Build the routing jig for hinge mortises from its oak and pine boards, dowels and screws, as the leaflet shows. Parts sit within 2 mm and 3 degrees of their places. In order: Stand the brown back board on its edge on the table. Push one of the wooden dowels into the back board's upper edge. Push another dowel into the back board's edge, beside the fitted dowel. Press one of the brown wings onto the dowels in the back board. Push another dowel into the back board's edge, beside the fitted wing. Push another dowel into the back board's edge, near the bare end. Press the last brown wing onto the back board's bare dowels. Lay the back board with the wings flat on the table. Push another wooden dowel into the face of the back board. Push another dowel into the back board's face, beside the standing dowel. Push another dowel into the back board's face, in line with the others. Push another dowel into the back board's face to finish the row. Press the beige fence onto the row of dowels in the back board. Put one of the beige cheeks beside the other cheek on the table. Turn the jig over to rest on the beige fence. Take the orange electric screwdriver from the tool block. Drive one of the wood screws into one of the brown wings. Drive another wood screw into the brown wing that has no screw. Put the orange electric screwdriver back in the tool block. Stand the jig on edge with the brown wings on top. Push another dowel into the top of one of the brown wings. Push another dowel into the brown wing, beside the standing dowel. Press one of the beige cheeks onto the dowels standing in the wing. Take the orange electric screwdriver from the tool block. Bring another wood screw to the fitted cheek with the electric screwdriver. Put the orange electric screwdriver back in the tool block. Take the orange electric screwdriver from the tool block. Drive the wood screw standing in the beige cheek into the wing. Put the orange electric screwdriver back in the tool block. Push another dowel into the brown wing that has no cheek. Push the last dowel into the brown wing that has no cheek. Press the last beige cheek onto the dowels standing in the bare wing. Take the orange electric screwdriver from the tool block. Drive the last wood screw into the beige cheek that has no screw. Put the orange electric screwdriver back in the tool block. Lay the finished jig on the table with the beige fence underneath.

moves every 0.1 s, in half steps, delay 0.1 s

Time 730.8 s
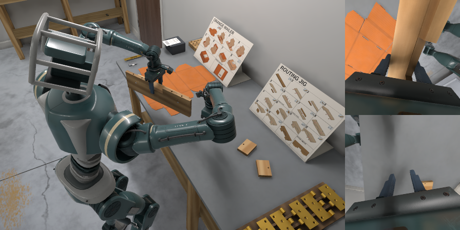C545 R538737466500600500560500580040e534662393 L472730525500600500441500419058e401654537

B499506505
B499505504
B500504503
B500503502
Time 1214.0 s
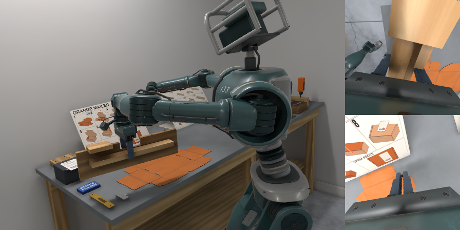C514 R457607658481594528582500557006e541547631 L448601516500600499451501587058e477539447

B492498491
B491498489
B490499488
B490498487
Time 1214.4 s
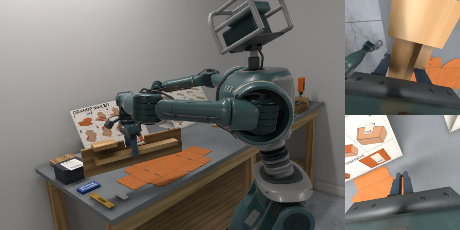C514 R465607662482594528584500554006e548547632 L452601520500600499453501588058e479539450

B490498487
B490498487
B491498488
B492498489
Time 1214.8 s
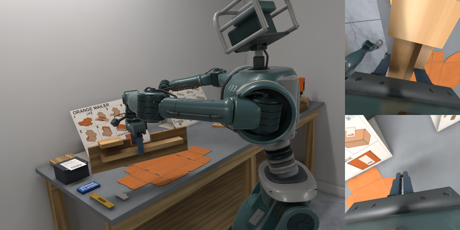C514 R476607666483594529586500551006e557547634 L457601525500600499457501590058e481539454

B493499490
B494499492
B496499494
hold
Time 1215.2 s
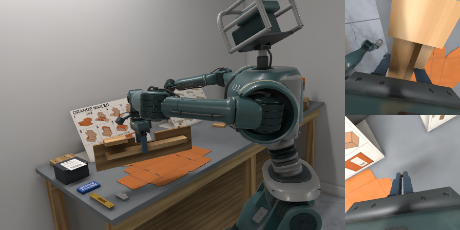C514 R483607669483594530587500549006e564547634 L461601529500600499459501591058e483539457

B499500499
B500499498
B500497496
B501495494
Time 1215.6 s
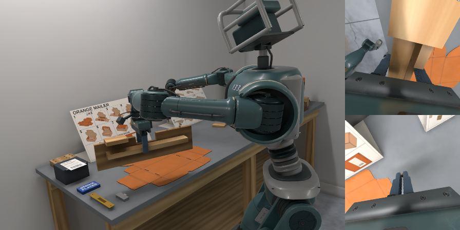C514 R485607670484594530588500548006e566547635 L461601530500600499460501592058e483539458

B501493492
B501492490
B501491489
B501491488
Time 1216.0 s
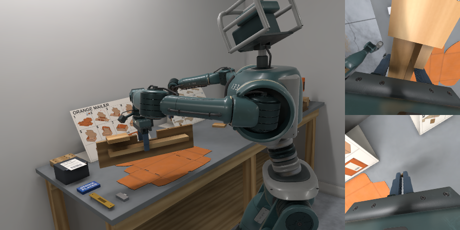C514 R489607675485594530589500546006e569547638 L462601536500600499462501593058e483539463

B502490487
B502490487
B502490487
B501490487
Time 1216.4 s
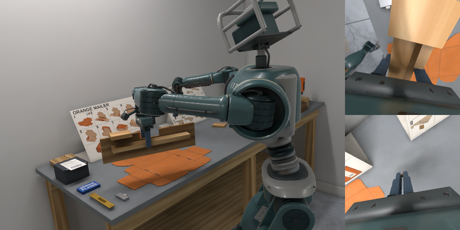C514 R496607683486594531591500542006e574547642 L464601544500600499466501594058e481539471

B501491488
B501491489
B501493491
B501494492
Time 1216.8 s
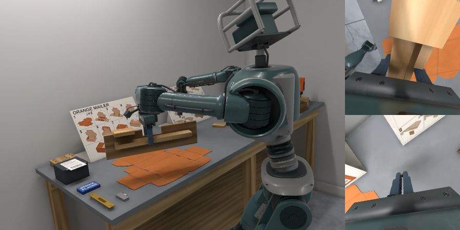C514 R503607690487594531592500539006e579547646 L466601552500600499469501595058e481539479

B501496494
B501497496
hold
B500499499
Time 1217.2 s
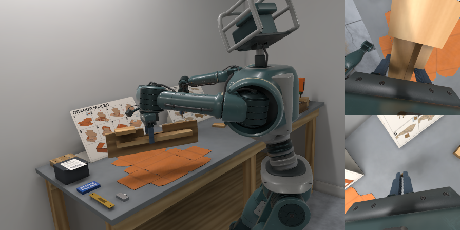C514 R506607693487594531593500538006e582547648 L467601556500600499470501595058e480539483

B500498497
B500496495
B501494493
B501492491
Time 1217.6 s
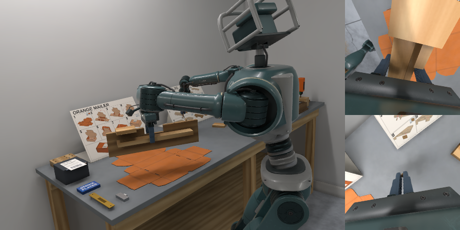C514 R507607694487594531593500537006e583547649 L467601557500600499471501596058e480539484

B502491489
B502491488
B502491487
B501490487
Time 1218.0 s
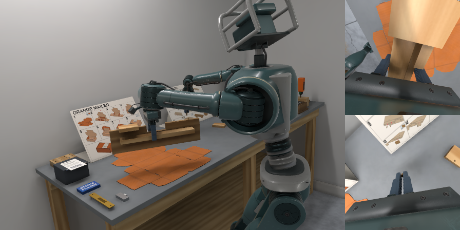C514 R514607701489594532594500534006e588547653 L469601566500600499474501597058e480539491

B501489486
B501490487
B502491488
B502491489
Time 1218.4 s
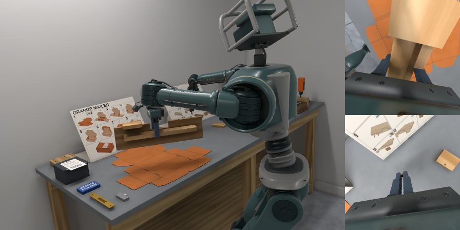C514 R522608708490594532595500530006e594547657 L472601574500600499478501598058e480539499

B501492490
B501494492
B501495494
B500497496
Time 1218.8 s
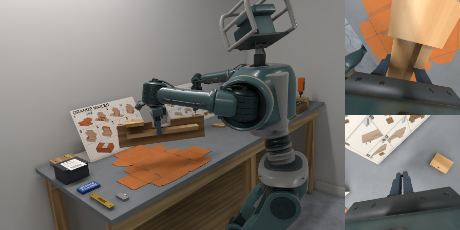C514 R528607712491594532596500528006e599548660 L474601580500600499481501598058e480539506

hold
B500499498
B501498497
B501496495
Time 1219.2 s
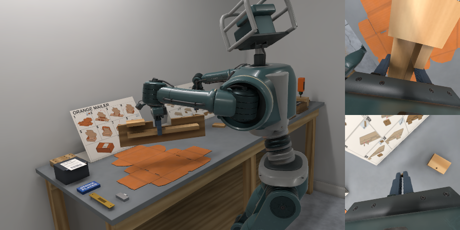C514 R530607713491594533596500527006e600547660 L475601582500600499482501598058e480539507

B501495494
B501493491
B501492490
B501491488
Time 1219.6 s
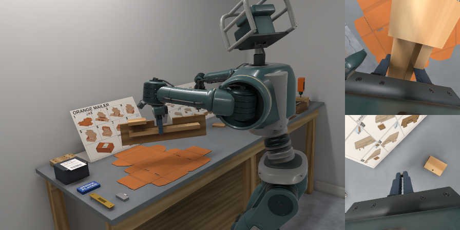C514 R534607717492594533597500525006e603547662 L477601587500600499484501599058e480539511

B502490488
B502490487
B502489487
B501490486
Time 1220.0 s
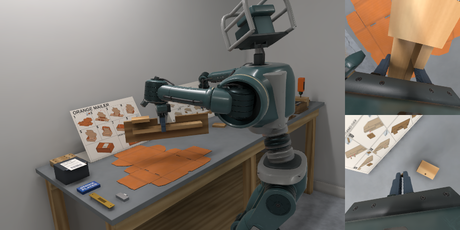C514 R542607723493594533598500521006e609547665 L480601595500600499487501599058e481539519

B501490487
B501491488
B501492490
B501494491
